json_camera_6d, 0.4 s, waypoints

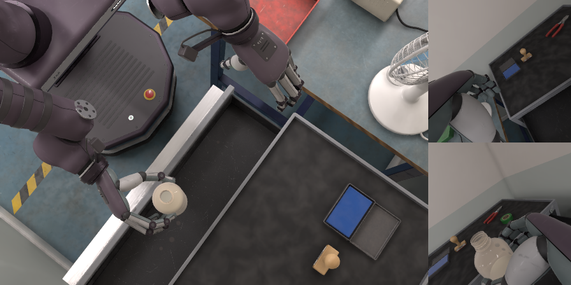R -94 116 941, 90 6 43, 3 98 -20, 57, tips 15 7 140, 21 77 141, 4 80 140, -13 78 136, -27 77 121. L 73 -110 853, -1 20 98, -80 -58 11, 114, tips 15 24 137, 21 -109 141, 4 -109 141, -13 -110 136, -28 -111 118. Camera 2010, 1 -20 -98
{"right": {"position": [-0.094, 0.116, 0.941], "rotation": [0.429, -0.189, -0.883, 0.025, 0.980, -0.197], "gripper": 0.057, "thumb": [0.015, 0.007, 0.140], "index": [0.021, 0.077, 0.141], "middle": [0.004, 0.080, 0.140], "ring": [-0.013, 0.078, 0.136], "little": [-0.027, 0.077, 0.121]}, "left": {"position": [0.073, -0.110, 0.853], "rotation": [-0.594, 0.787, -0.164, -0.804, -0.585, 0.107], "gripper": 0.114, "thumb": [0.015, 0.024, 0.137], "index": [0.021, -0.109, 0.141], "middle": [0.004, -0.109, 0.141], "ring": [-0.013, -0.110, 0.136], "little": [-0.028, -0.111, 0.118]}}

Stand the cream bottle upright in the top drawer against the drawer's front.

{"right": {"position": [-0.101, 0.125, 1.013], "rotation": [0.430, -0.170, -0.887, -0.019, 0.980, -0.197], "gripper": 0.042, "thumb": [0.016, 0.029, 0.137], "index": [0.020, 0.064, 0.138], "middle": [0.004, 0.072, 0.139], "ring": [-0.012, 0.074, 0.135], "little": [-0.027, 0.076, 0.121]}, "left": {"position": [0.074, -0.110, 0.854], "rotation": [-0.594, 0.787, -0.164, -0.804, -0.585, 0.108], "gripper": 0.114, "thumb": [0.015, 0.024, 0.137], "index": [0.021, -0.109, 0.141], "middle": [0.004, -0.109, 0.141], "ring": [-0.013, -0.110, 0.136], "little": [-0.028, -0.111, 0.118]}}
